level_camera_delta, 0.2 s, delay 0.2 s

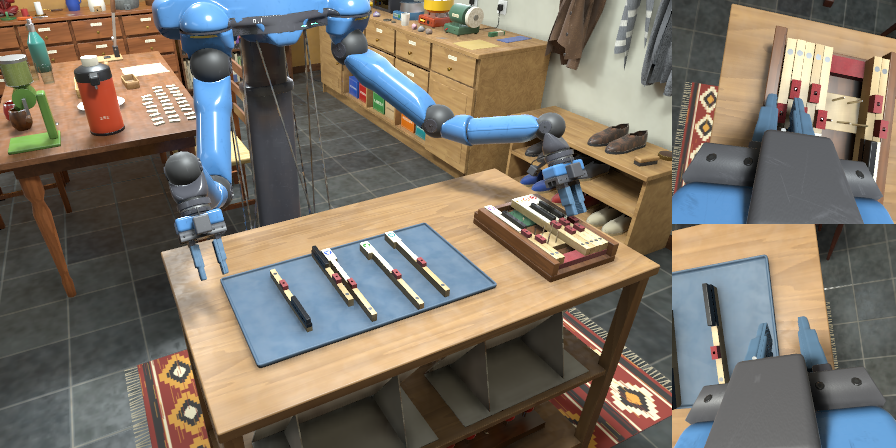R -270 647 874, 27 79 -55, -90 0 -44, 34. L 596 686 1160, 25 79 -56, -91 0 -40, 19. Base. Camera 775, -1 52 85, 100 2 0

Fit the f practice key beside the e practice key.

R500500500 L459479487500500500515 B500500500
